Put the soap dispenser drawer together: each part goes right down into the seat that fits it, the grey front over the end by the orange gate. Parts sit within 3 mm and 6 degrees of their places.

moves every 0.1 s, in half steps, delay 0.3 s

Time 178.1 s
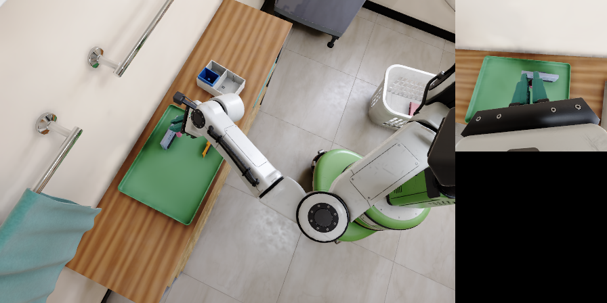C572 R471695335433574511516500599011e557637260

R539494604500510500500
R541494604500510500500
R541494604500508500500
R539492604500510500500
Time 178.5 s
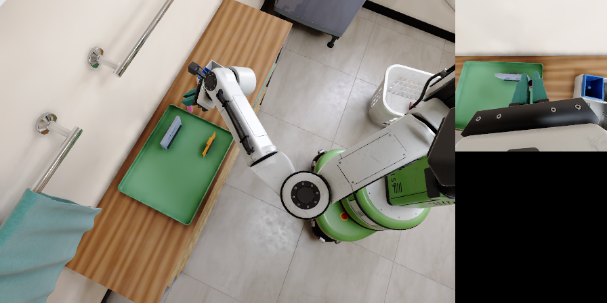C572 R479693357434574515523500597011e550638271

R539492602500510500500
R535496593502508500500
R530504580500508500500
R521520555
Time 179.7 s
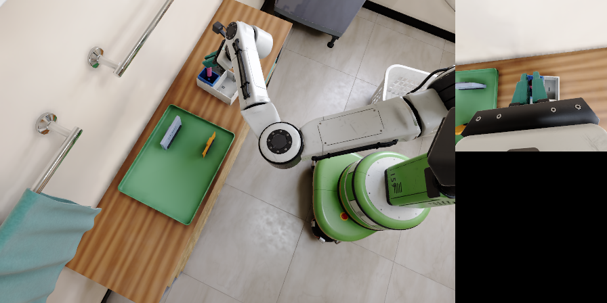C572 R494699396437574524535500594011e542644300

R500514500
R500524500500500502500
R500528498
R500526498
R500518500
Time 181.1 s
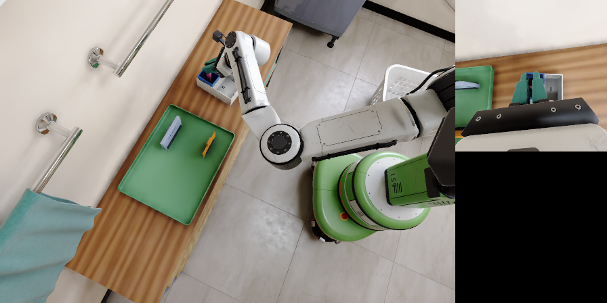C572 R493707395436573524535500594011e543648300

R500528500
R500518500
hold
hold
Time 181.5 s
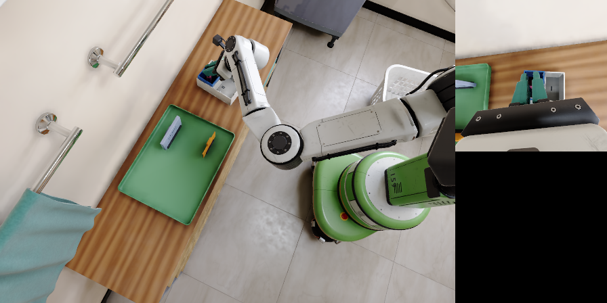C572 R493712395436573524535500594011e545651301

hold
R500500500500500500516
hold
hold
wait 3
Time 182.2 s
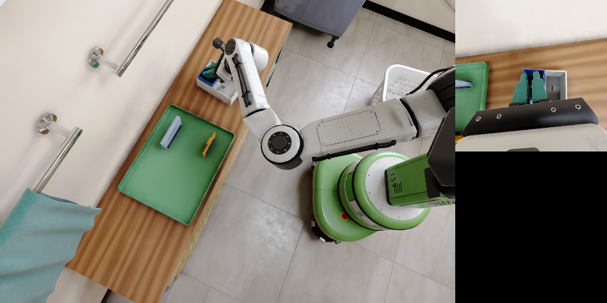C572 R493715395436573524535500594011e545652301

hold
hold
R500490500
R500478500
R501458496
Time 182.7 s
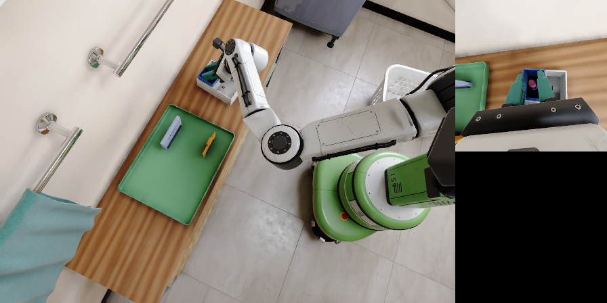C572 R493715395436573524535500594027e545652301

R502444487500500498529
R501446463498502498500
R502458438
R501476416500504498500
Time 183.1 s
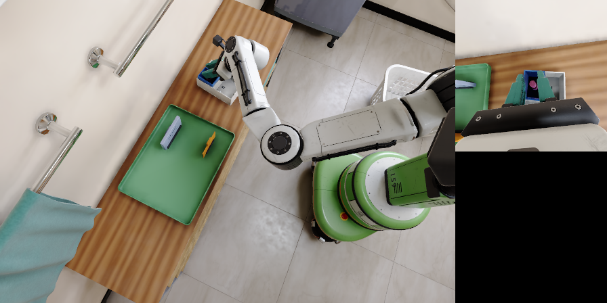C572 R493710395436573524535500594027e544650300

R503490404499504496500
R503498395499504496500
R503500395499504496500
R501500396499504496500
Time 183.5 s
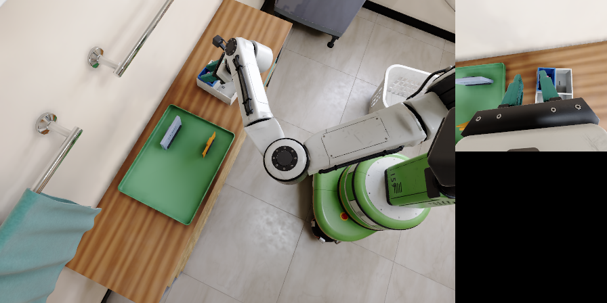C572 R494701383437574525537500593041e545644288

R503500395497504496500
R503500395497504496500e551474418
R504500397499504496500e554472424
R503504404499504496500e550470435
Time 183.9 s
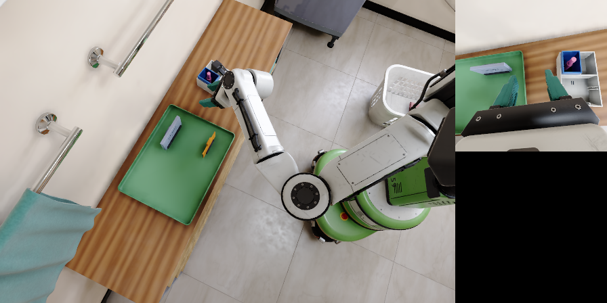C572 R494701361440576526539500592056e553640267

R503510414500504498500e546474446
R502530438500504498500e534494467
R501544463
R501540485
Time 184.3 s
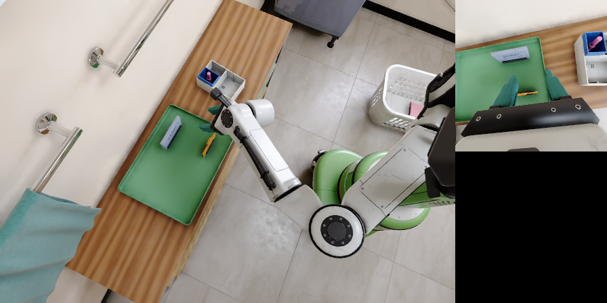C572 R495701339443577527542500591056e564633251

R501526496
R500514500
R500504500
hold
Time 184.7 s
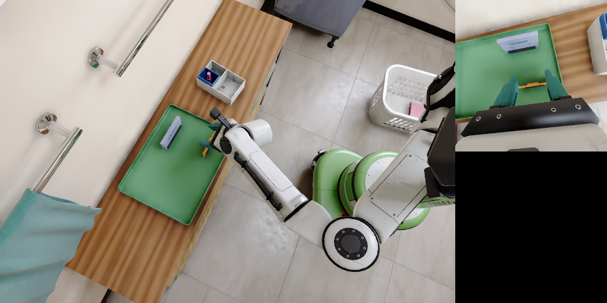C572 R495709329444578528544500590056e569634247

hold
R500506500498500500495
R498514500
R498526502
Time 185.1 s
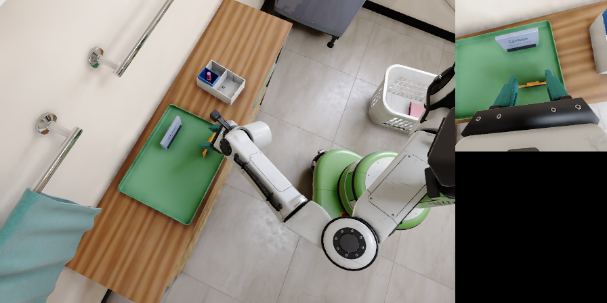C572 R495710329444578528544500590056e569635247

R500534500
R502530500500500500495
R502520500500500500494
R500510500
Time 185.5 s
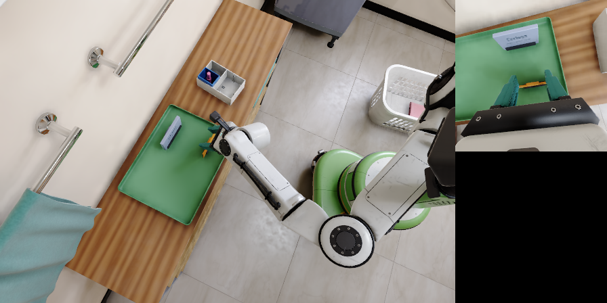C572 R495714330444578527544500590052e569637248

hold
hold
R500498500500500500495
hold
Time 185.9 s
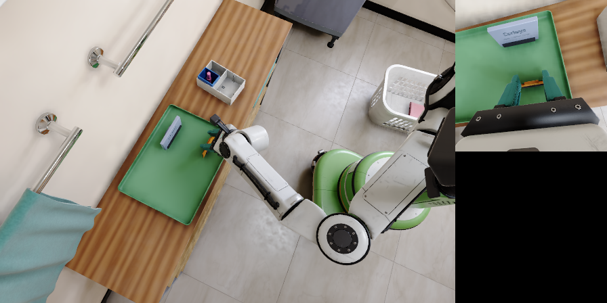C572 R495719329444578527544500590045e569640249

R500498500500500500495
hold
R500500500500500500495
hold
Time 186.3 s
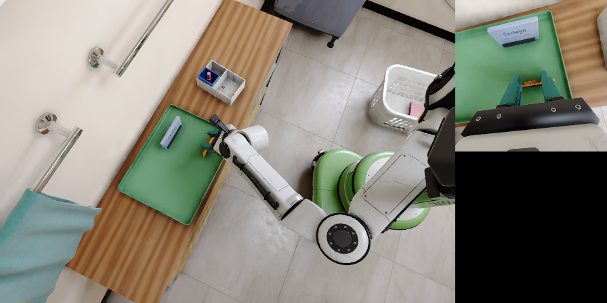C572 R495718329444578527544500590036e569640249

R500500500500500500495
hold
R502498500500498500495
hold
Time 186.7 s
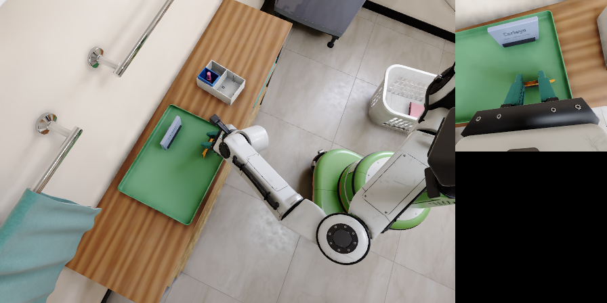C572 R495718329444578527544500590028e569640249

R500500500500500500495
R500500500
R500498500500500500504
hold
R500500500
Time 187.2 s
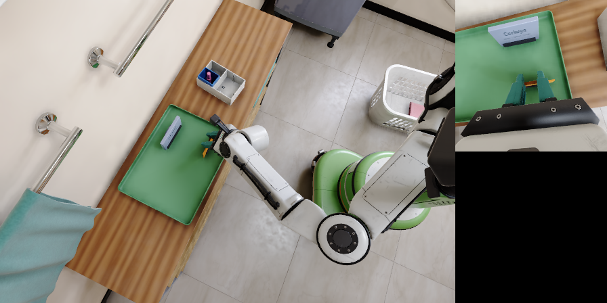C572 R495718329444578527543500590027e569640249

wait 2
R500488500
R500476502
R500456502
R503438505e498468488
R506430521500502500500e491468496
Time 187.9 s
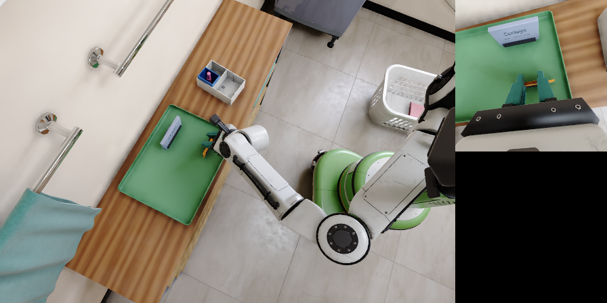C572 R495718329444578527543500590027e569640249

R513436544500504500500
R519456574500504500500
R525478595500506500500
R529490604500506500500
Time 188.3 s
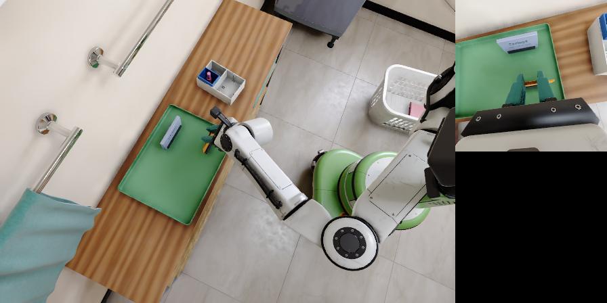C572 R496706331444578527544500590027e568633247

R529492604500506500500
R530492606500506500500
R528492607500508500500e456526576
R530492606500508500500e459524580
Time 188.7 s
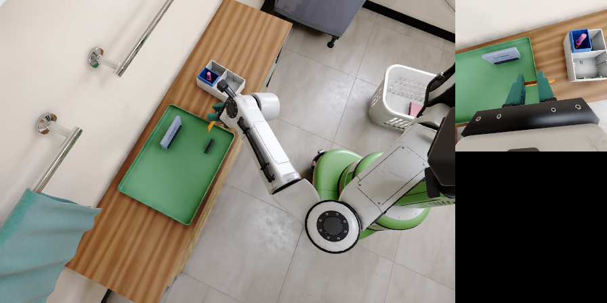C572 R501700350445578529547500588027e559634256

R529494604500506500500
R527496594500506502500
R522502579
R515518552502504500500
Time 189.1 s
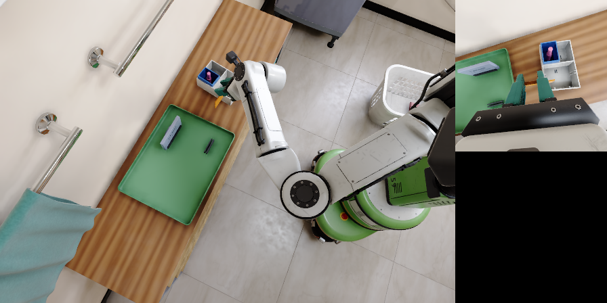C572 R507698372447578532552500586027e550639272

R508534529
R504532511
R503520504
R502508500
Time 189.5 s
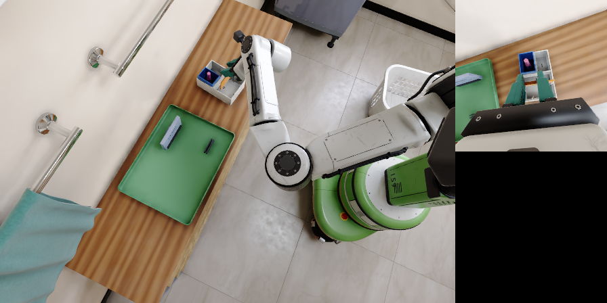C572 R512699389448578534555500584027e544642287

hold
hold
R498504498
R498508498498500500500
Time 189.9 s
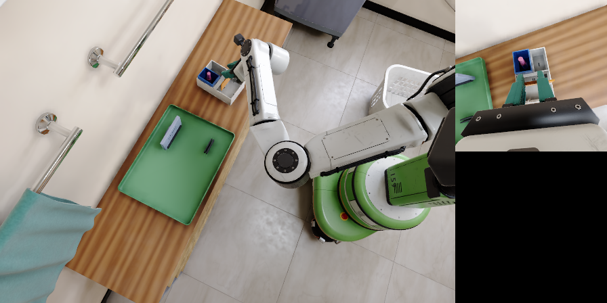C572 R512704391448578535555500583027e545645288

R500512500
R500512500
R500510500
R500508500
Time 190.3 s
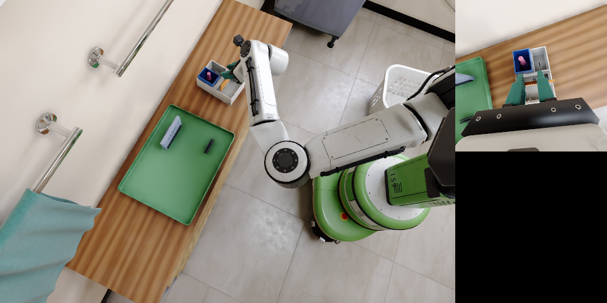C572 R512706391448578534555500583027e545645288

hold
hold
hold
R500506500
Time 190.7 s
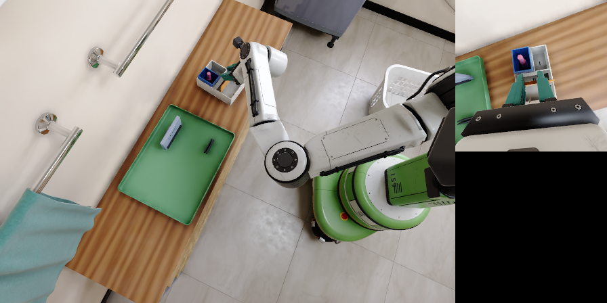C572 R512708391448578534555500583027e545646289

R500514500
R502524500
R502534500
R500538500
R500534500
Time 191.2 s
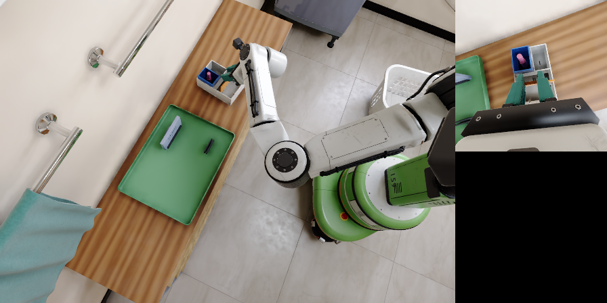C572 R512709391448578534555500583027e546647289

R500522500
R502514500
hold
R500502500
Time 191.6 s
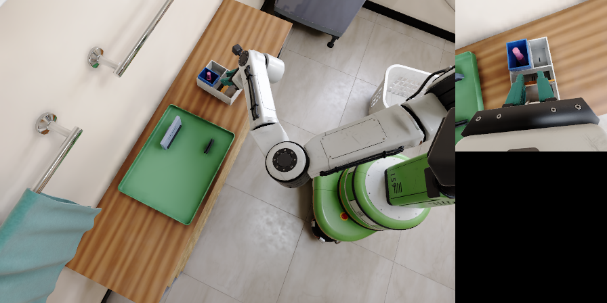C572 R512717391448578534555500583027e547650290

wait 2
R500502500500502500515
hold
R500502500500500500500
hold
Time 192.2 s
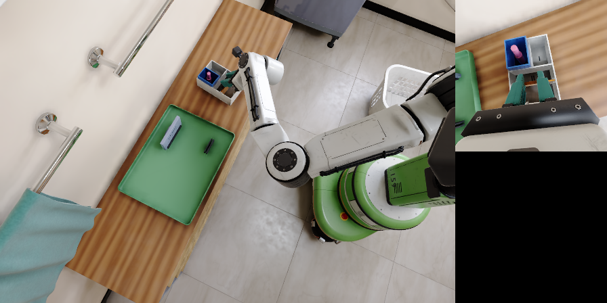C572 R512718391448578534555500583027e548651290

hold
hold
hold
hold
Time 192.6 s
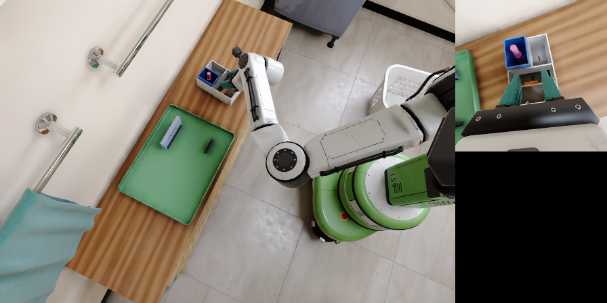C572 R512719391448578534555500583042e548651290

R500490500
R500478498
R500458498500498500500
R497444496500496500497
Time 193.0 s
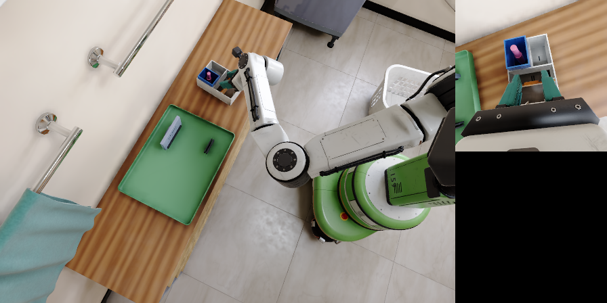C572 R512719391448578534555500583042e548651290

R487444488500490500500
R480456480500484500500
R472472473500476500500
R467486468500468500500e504510499
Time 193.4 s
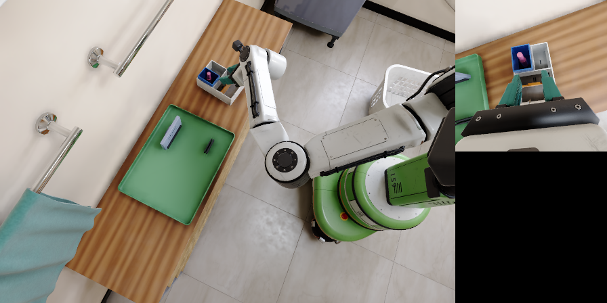C572 R511709390447578533554500584042e546647289

R462494463500464502500
R461496459500464502500
R461496457500464500500
R461494457500462500500
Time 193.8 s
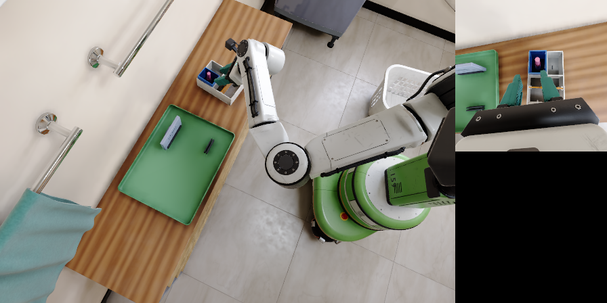C572 R505704384442578522536500593039e546646288

R461494459498462502500
R461494459498464502500
R461494459500464500500
R463494459500464500500
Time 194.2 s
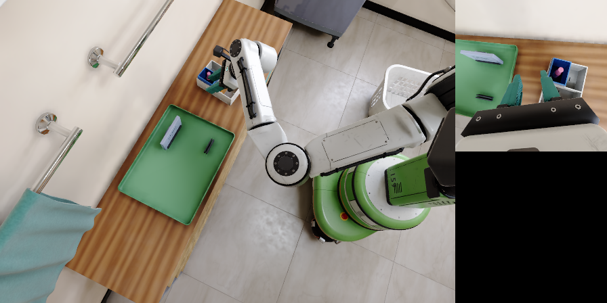C572 R496703375437578506509500600039e546648289

R463496459498462500500
R463494459498462500500
R465494460500464502500
R465494460500464502500
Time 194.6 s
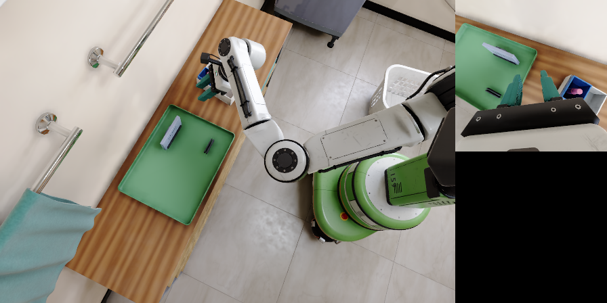C572 R488702366438578489482500598039e545648291

R463496459500464500500
R463494459500464500500
R465494458498462502500
R465494460498462502500
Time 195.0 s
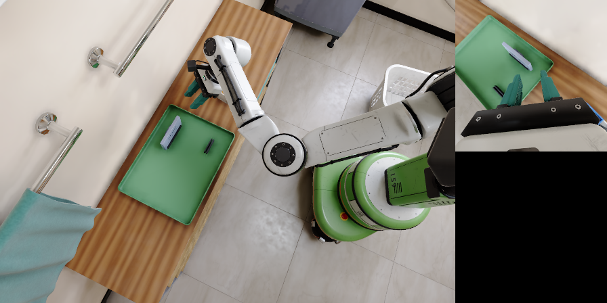C572 R480701357443577472456500590039e544648295

R467494460500464500500
R467492460500464500500
R467494460498464500500
R468496464498466502500
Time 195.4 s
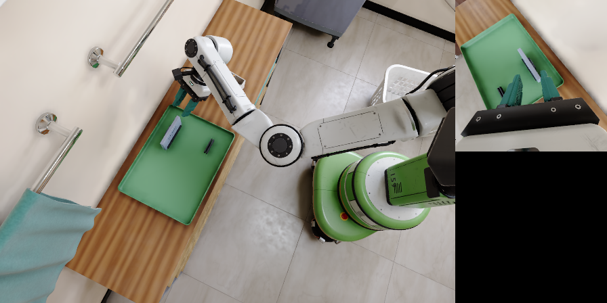C572 R472700348453577457433500574039e542646301

R473498467500470502500
R478506472500474500500
R484524481500482500500
R490542490500490500500
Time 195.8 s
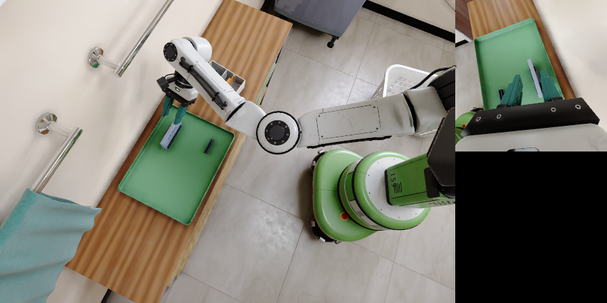C572 R465699339465577446416500554039e540643308

R495540495
R500528498500498502500
hold
hold
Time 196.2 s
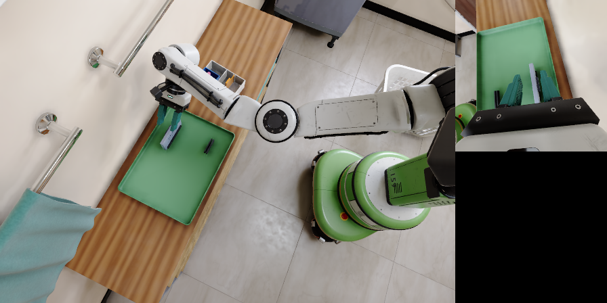C572 R462706336472577442410501544039e540643315

hold
R500500500
R500500500500500500495
R500506502
R498514502
